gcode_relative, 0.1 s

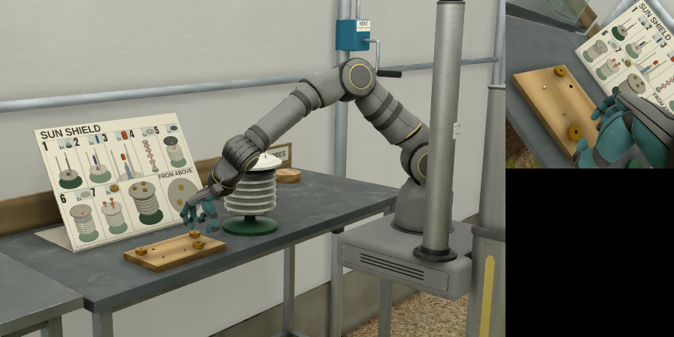R 365 435 895, -1 -1 -100, 99 16 -1, 22, tips 13 16 90, 14 63 91, 5 37 62. Base. Camera -687 1350 1355, 68 -70 -22, -72 -70 0

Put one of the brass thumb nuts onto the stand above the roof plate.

G91 G1 X0.5 Y0.8 Z-0.9 A-0.1 B-0.4 C0.5 S21.6
